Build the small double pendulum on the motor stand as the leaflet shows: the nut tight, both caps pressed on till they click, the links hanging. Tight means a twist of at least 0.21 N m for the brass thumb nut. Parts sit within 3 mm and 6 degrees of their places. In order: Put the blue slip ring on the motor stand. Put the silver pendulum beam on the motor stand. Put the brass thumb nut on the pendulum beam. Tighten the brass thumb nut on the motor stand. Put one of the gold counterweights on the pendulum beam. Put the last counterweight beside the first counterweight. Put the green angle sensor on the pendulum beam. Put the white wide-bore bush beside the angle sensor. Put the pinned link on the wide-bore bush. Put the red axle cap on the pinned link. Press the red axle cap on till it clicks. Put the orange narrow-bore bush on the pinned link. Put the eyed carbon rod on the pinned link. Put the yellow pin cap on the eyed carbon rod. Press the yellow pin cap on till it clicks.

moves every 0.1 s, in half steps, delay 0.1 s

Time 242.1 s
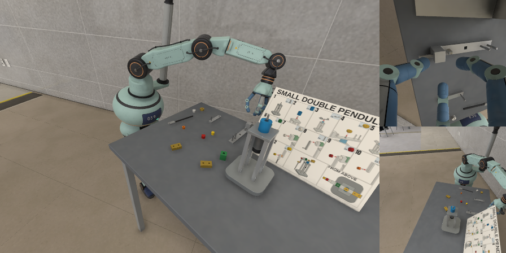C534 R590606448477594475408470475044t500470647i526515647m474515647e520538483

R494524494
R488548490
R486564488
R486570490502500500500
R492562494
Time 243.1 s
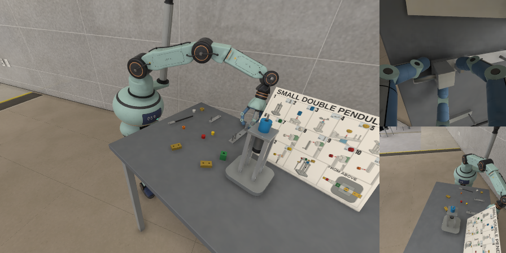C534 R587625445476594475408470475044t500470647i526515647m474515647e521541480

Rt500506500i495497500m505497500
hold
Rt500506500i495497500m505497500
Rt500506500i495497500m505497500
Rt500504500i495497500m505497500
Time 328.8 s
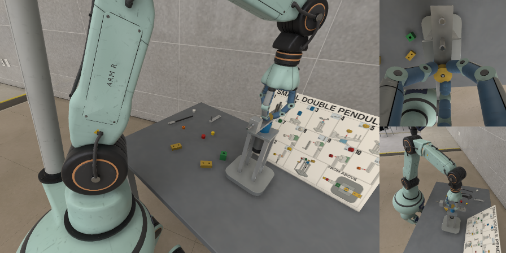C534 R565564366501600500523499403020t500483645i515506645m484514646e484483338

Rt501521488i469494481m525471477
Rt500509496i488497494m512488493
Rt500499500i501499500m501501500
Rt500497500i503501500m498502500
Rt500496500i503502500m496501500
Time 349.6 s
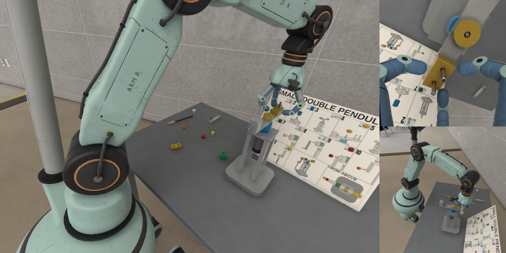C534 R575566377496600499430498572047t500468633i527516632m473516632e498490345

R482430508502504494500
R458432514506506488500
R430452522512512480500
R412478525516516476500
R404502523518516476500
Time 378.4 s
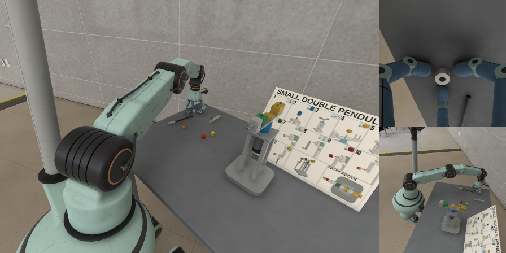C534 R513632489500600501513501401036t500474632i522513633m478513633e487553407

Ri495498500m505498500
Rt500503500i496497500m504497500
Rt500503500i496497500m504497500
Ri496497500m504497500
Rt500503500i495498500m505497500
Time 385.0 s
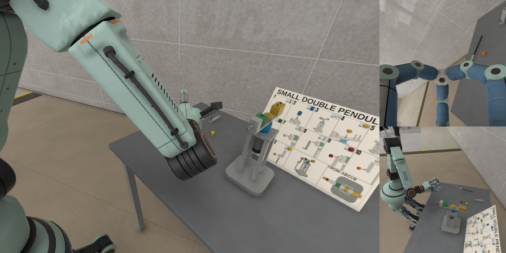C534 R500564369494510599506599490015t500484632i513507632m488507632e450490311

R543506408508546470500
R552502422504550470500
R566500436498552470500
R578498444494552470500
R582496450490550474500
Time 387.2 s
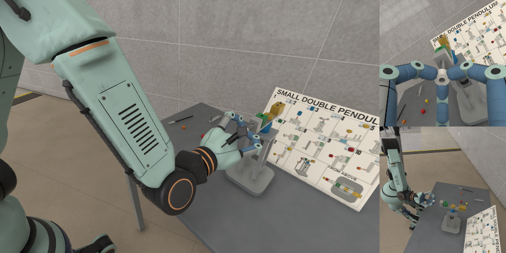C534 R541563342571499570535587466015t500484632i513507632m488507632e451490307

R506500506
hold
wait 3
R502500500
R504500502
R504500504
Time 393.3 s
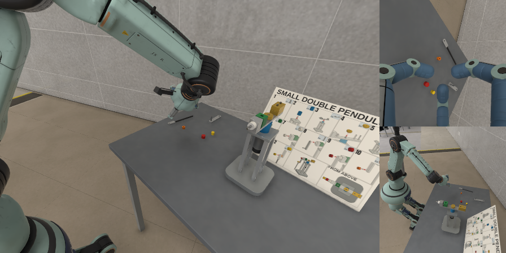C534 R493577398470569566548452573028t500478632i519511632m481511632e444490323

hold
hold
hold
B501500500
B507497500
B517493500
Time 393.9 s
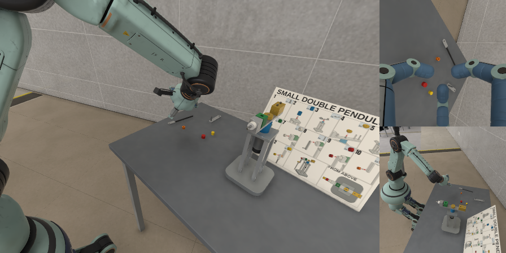C534 R493578399470569565547451574028t500478632i519511632m481511632e445490323

B529488500
B540484500
B549480500
B555478501
B557477501
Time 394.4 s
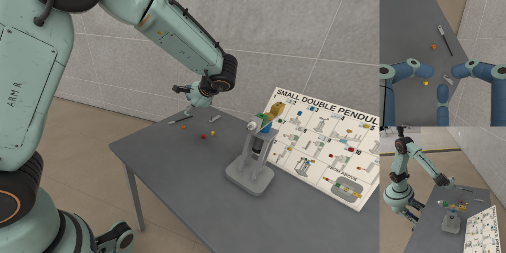C534 R509578407470569566547451573028t500478632i519511632m481511632e461490331

B558476500
B556477500
B550480500
B543483500
B534487500
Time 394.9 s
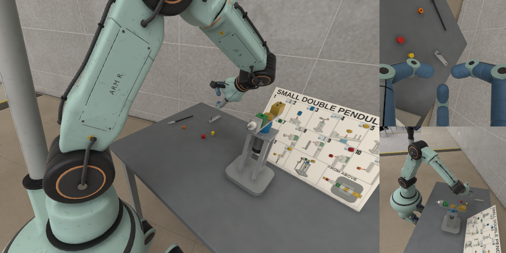C534 R540578420470569565547451574028t500478632i519511632m481511632e491490344

B522491500
B509496500
hold
hold
hold
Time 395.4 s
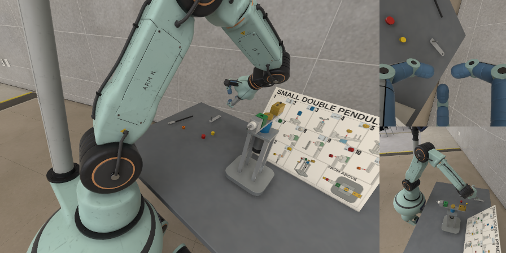C534 R550578425470569565547451574028t500478632i519511632m481511632e502490349

hold
hold
hold
R498508510498486488500t500496500i503502500m497502500
R496516520496472476500t500494500i506503500m494503500
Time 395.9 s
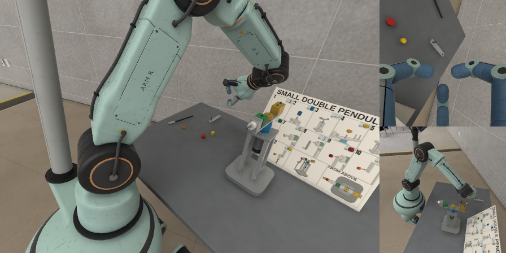C534 R549578425470569565547451574028t500478632i519511632m481511632e501490349

R496524530494458464500
R494530536492446456500
R496536544490434446500
R500540550488426438500
R502542550488422434500
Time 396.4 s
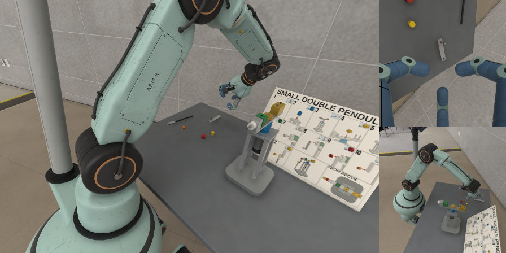C534 R548585433473583548491448585040t500472632i524514632m476514632e503494356

R502540552488420432500
R502536552488424434500
R500536554490422434500
R498536562492414436500
R496538568492406442500
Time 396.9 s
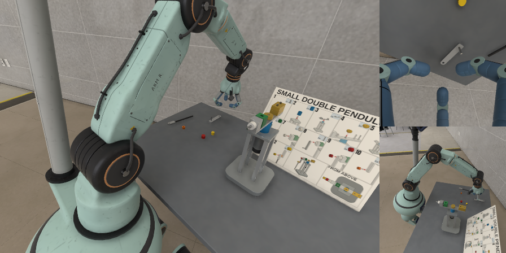C534 R550596446502596528415487550040t500472632i525514632m475514632e500498367

R496540566492406452500
R494540562490412460500
R494538554490420466500
R494538546490428472500
R496532534492442478500
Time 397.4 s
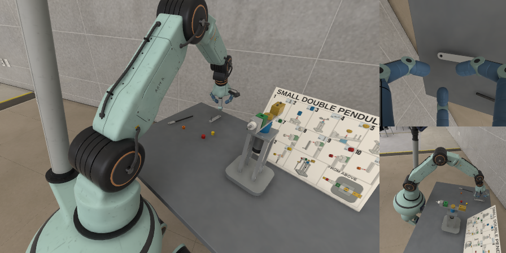C534 R549607464519593530409528469040t500472632i525514632m475514632e499506378

R496528524494454484500
R498520516496468488500
R500514512498476492500
R500508508498486496500
hold
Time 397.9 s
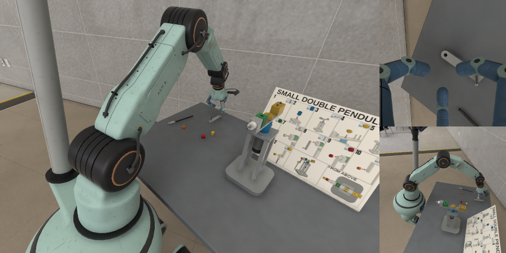C534 R548613471519593533434537434040t500472632i525514632m475514632e500512383

hold
hold
hold
R506508508496502502500
R512516516488502506500
R516528524480500512500
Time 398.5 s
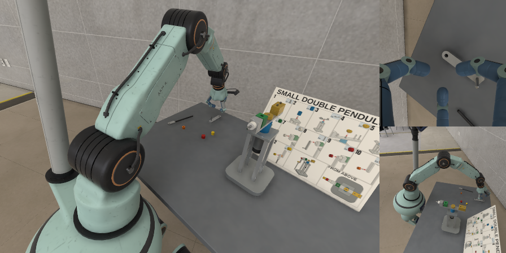C534 R548614471519593531435536433040t500472632i525514632m475514632e500514385

R516534524476500514500
R510538518472500516500
R502538508472500518500
R496540498476500516500
R496540494482500512500
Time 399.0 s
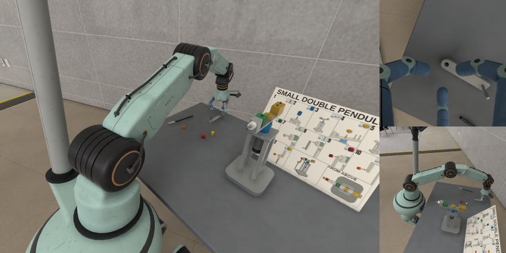C534 R551623476506599509432510427040t500472632i525514632m475514632e506538396

R496540496490500506500
R498536498
R500522500
hold
Ri500500501m500500501
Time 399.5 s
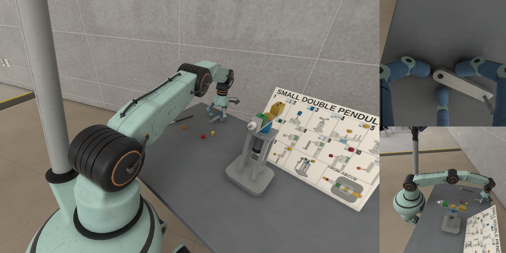C534 R549633474500600500432500427040t500472632i525514632m476514632e508552400

hold
Rt500506501i496498501m504498501
Rt500505500
Ri496498500m504498500
Rt500503500i496498500m504498500
Ri496498500m504498500
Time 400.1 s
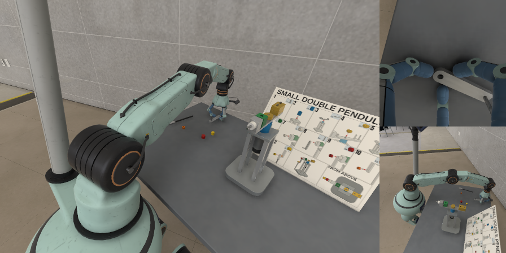C534 R550633474500600500432500427031t500477632i521512632m479512632e508552400

Rt500503500i496498500m504498500
Rt500503500i496498500m504498500
Rt500503500i496498500m504498500
Rt500499500i499500500m501500500
Rt500501498i496498497m504498497
Rt500504497i493496495m507496495
Rt500506496i491495494m509495494
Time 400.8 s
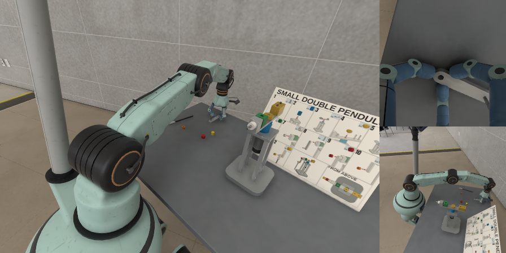C534 R550633474500600500432500427024t500480633i517510633m483510633e508552400

R500498500
R500478500t500504498
R502454500502504500500i491497495m509497495
R512432498510526496500
R524418492518552492500
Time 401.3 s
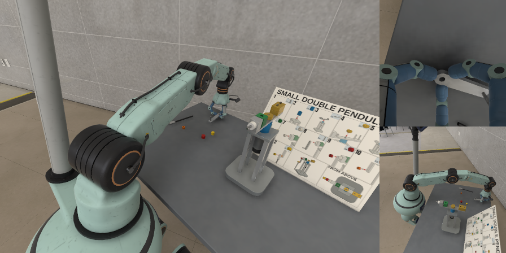C534 R550628474500600501431501428020t500483630i517508632m483508632e507549399

R530410480526574492500t500501500i490498495
R528412468530586494500m510498494
R524416450528592504500
R522422430526598516500i490498494
R518432416516600534500
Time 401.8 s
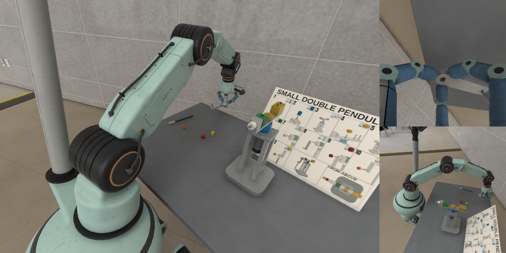C534 R557605468512597520401514490020t500483630i517508632m483508632e505518385

R517436410508598550500
R510438420502584560500i489499494
R504436432500568566500t500500501m511498494
R500430438500558570500
R498424440500552570500
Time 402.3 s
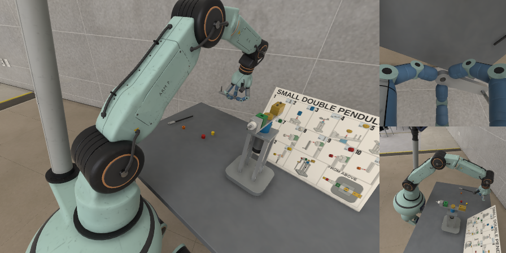C534 R560587446486596525431473567020t500483630i517508632m483508632e509506370

R500420438502554568500
R502418434502558568500
R506420428500560570500
R508426426498562568500i489498493
R510440436498556558500m512499493
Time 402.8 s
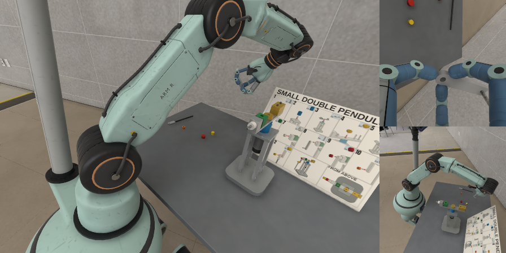C534 R560565429451575544502450586020t500483631i517508632m483508632e516504358

R510452448498548548500
R508468462498536536500i489499494m511500494
R506480472498526528500
R502490486498514514500t500500501
R502496496500504504500
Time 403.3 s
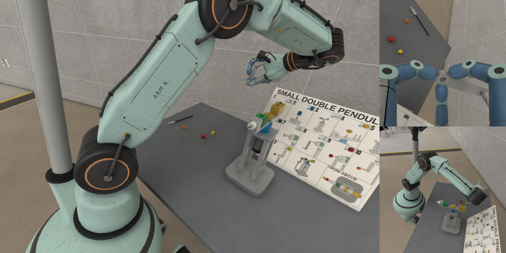C534 R562553417447555565555464575020t500483631i516508632m483508632e515499348

R500500500m512500494
hold
B499501500
B495504500
B488509500
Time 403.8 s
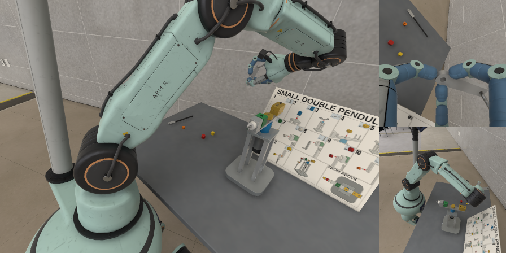C534 R562553416447554566557465574021t500482632i516509632m483508632e515498347

B480516500
B473523500
B468528500
B464531500
B461533500
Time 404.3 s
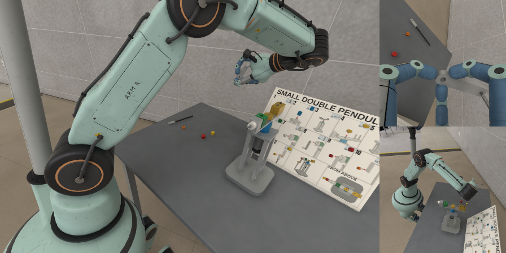C534 R547553414447554566557465575021t500482632i516509632m483508632e500498346

B459534500
Rt500499500 B460533500
B463530500
R502500500 B469526500
Rt500504497i492496495m509497495 B474522500
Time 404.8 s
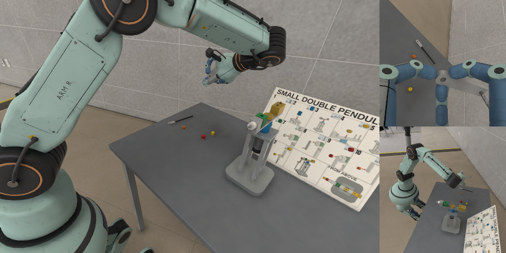C534 R519552411447554566557465575021t500482632i516508632m483508632e472498342

B482516500
B489509500
Rt500501499i491497495
hold
hold
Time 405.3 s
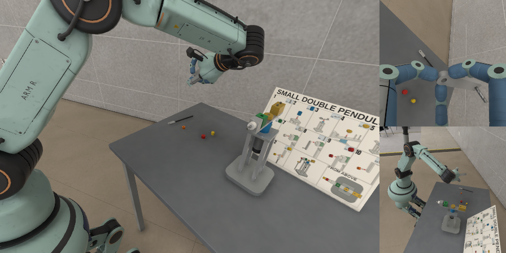C534 R507552410447554566557465574019t500484630i516507632m483507632e461498341

hold
Rm510499495
hold
hold
R502502480500514514500
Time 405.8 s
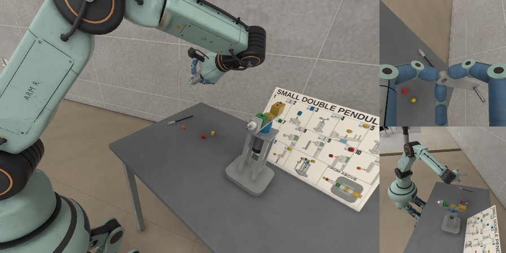C534 R508553410447554566557465575019t500484630i516507632m483506632e461498341

R504504456498528530500t500500501
R506506430498542546500
R507510412498556560500i491498494
R507512398500562568500m510500495
R503512394502562570500
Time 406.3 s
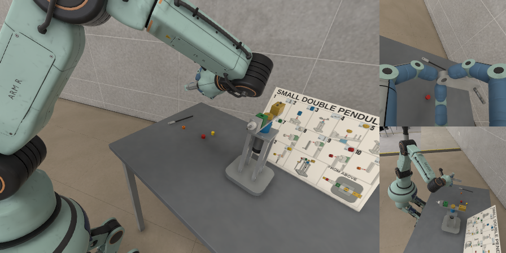C534 R510554394457536583588496547019t500483631i516508632m483506632e459494334

R497514392506560568500
R491516392508558564500
R487520392512556564500
R485522398516554562500m511500494
R497520406520556564500
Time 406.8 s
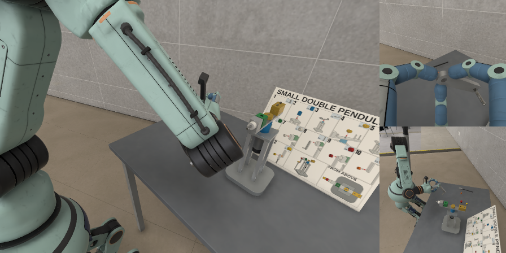C534 R509558365496512599585553497019t500483631i516508632m483506632e453489322

R512516418524558564500
R538516434528560562500i490498494
R560516446530558560500m511500494
R576514452534556556500
R584514457536554554500
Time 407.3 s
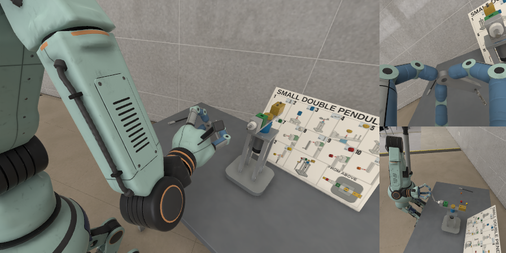C534 R520562345546500589533593483019t500483631i517508632m483507632e452488315

R576514466534546544500
R562510480526534530500
R548506502514520516500m511500494
R536502522504508506500
R520500520
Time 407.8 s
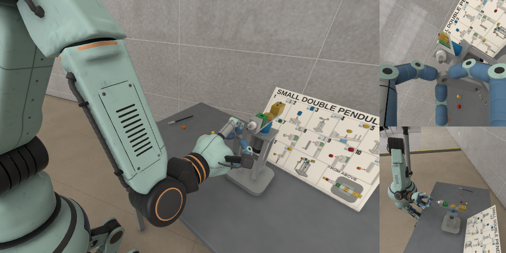C534 R537565339571500570500600501020t500484631i517508632m483507632e454489316

hold
hold
R500498502
hold
hold
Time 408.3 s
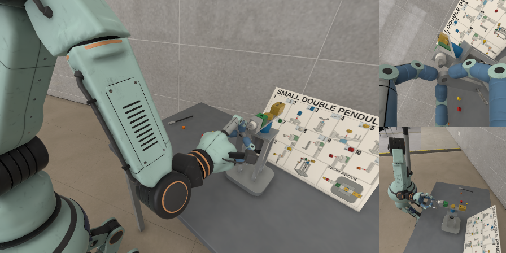C534 R539564341571500570500600500020t500484631i517508632m483507632e455489318

hold
R502500500t500500501
hold
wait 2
R502496504488500506500
R506494506478500512500
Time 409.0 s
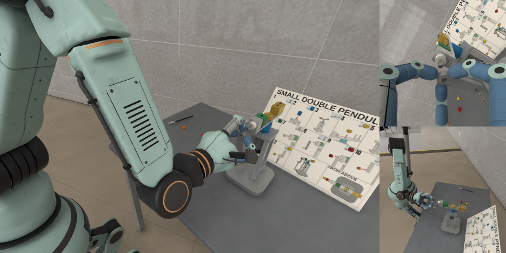C534 R539564341571500570500600500020t500483632i517508632m483507632e455490318

R506494508474500514500
R506496506476500514500
R506494506478500514500
R506494504480500512500
R506496504484500508500
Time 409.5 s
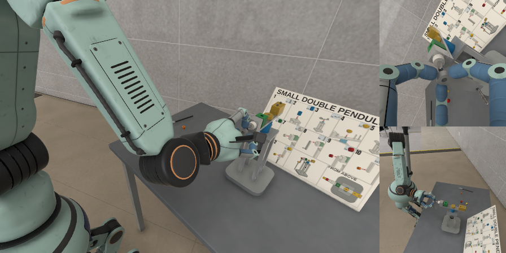C534 R541564343570523568489597479020t500483632i517508632m484507632e444484321

R504498506488500506500
R504500506
R504500504
Ri489499494
hold
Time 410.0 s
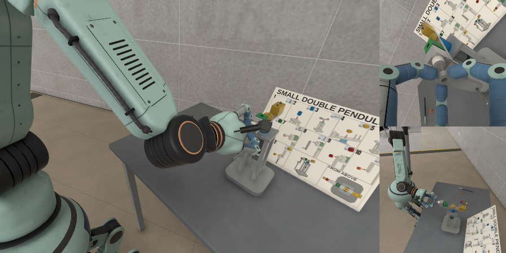C534 R542564344569532565484594471020t500483632i517508632m484507632e440483323

hold
hold
Rt500502497i491497495m508497495
R500498502498500502500
R502498502496500504500
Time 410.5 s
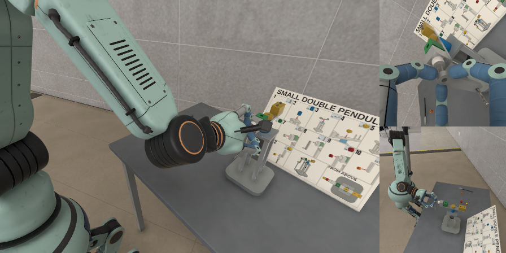C534 R542564344569532565484594471020t500484631i517508632m483507632e440483323

R504500504496500502500t500501499m509498495
R504500504m509499495
R504500504t500500501
R504500504
R506500506
